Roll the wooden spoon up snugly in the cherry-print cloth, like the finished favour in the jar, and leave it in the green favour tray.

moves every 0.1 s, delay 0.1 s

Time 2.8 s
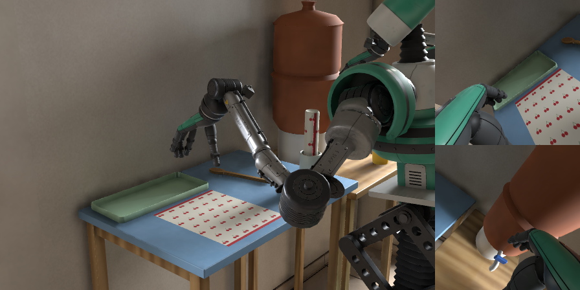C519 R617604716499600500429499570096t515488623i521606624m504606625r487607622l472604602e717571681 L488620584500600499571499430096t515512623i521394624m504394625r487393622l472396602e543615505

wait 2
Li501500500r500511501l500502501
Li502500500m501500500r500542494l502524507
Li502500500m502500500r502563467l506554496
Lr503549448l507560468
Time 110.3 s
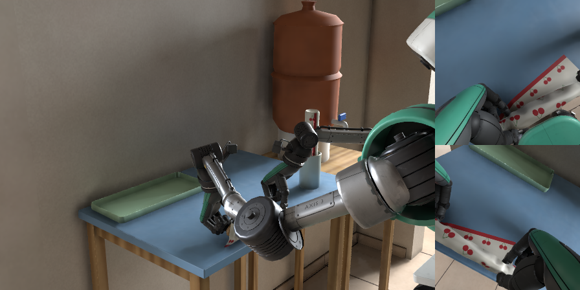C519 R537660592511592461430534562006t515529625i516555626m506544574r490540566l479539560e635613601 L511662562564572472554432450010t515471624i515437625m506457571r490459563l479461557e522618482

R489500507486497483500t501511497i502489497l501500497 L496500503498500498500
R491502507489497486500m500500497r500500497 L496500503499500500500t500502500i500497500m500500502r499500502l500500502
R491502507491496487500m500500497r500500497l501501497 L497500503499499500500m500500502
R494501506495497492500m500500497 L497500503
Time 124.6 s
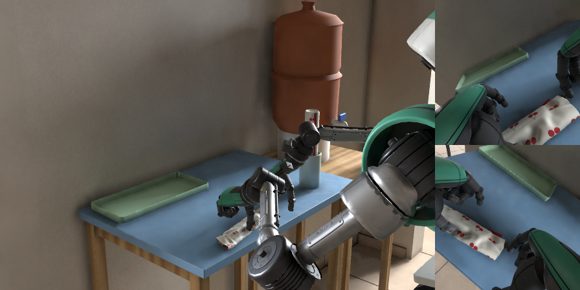C519 R539662601506595470417521551044t515506624i515587625m506544574r490540566l478539560e643614602 L512663583499595531572522435044t515494624i515413625m506457574r490460566l478461560e528632466

R498499497
hold
hold
hold
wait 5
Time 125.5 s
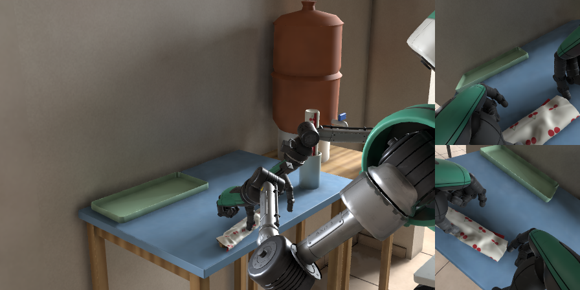C519 R539662600506595470417521551044t515506624i515587625m506544574r490540566l478539560e642614602 L512663583499595531572522435044t515494624i515413625m506457574r490460566l478461560e528632466

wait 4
R500496500e500495502 L500496500
R499491500 L500490498
R495488498501500502500 L497486491499498499500t501500500
R490490494503500504500 L493488481497496496500t501500500
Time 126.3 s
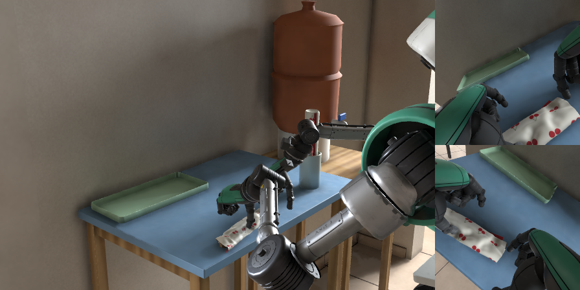C519 R538659600506595470417521551044t515506624i515587625m506544574r490540566l478539560e642613602 L512661583499595531573522435044t515494624i515413625m506457574r490460566l478461560e527631466

R485492491504500507500 L489493472496494494500t500499500
R482495489505500508500 L487497466494493492500t499500500
R482500489505501508500 L487500464493493492500
R483503490505501508500 L488499467494493492500e492492480
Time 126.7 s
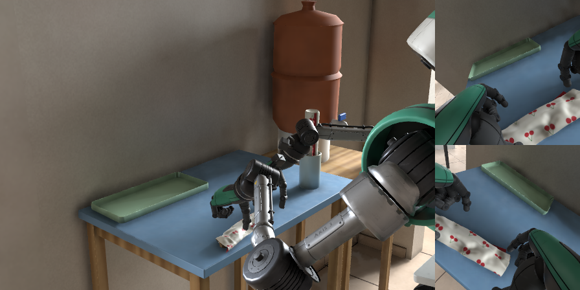C519 R532657597497597476415510552044t515506624i515587625m506544574r490540566l478539560e640613602 L508658571505597525580511440044t515494624i515413625m506457574r490460566l478461560e525630460

R486507492504501507500 L490503473495494494500
R490508494503500505500 L493506481496495495500
R495509497 L496511489
R499509499 L498511496
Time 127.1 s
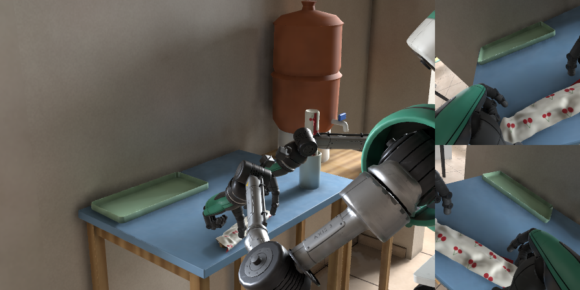C519 R526660594488597481415500553044t515506624i515587625m506544574r490540566l478539560e638617599 L505661560512597519585500447044t515494624i515413625m506457574r490460566l478461560e523628452

R500507500 L500508499
hold
hold
hold
R500503500t500505500i500495500 L500503500t500495500i500506500
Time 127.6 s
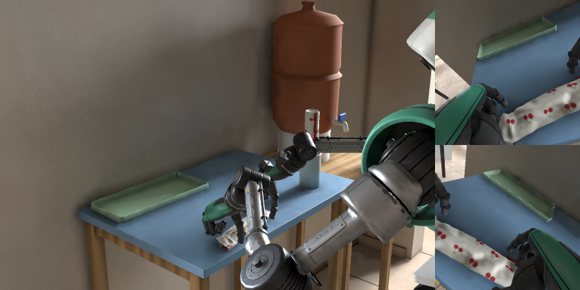C519 R526662594488597481415500553044t515506624i515587625m506544574r490540566l478539560e638617599 L505663560512597519585500447044t515494624i515413625m506457574r490460566l478461560e524628452

R500507500 L500506500
R501507500t500505500i500495500 L500506500i499506500
R501504500t500504500i500495500 L500503500t500496500i500505500
R500501500t500504500i500495500 L500501500t500496500i500505500
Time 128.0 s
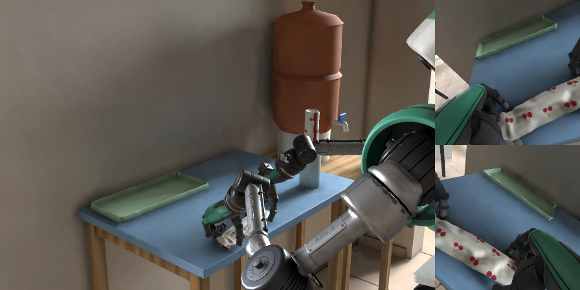C519 R526664594488597481415500553036t515511624i515581625m506544574r490540566l478539560e638618599 L505665560512597519585500447036t515489624i515420625m506457574r490460566l478461560e524629452

Rt500504500i500495500 Li500505500
Rt500504500i500495500 L500500500t500496500i500505500
Rt500504500i500495500 Lt500496500i500505500
R499500501t500504500i500495500 Lt500496500i500505500
